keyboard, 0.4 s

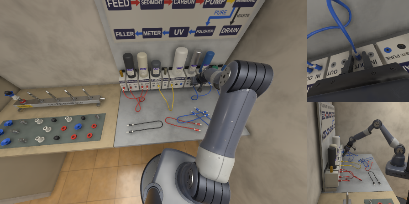R 324 591 601, -4 87 49, -100 0 -8, 28. Base. Head 23 54. Camera 678, 0 81 58, 100 0 0

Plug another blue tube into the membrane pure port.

> d5 r42 s43 k2 e12 x4
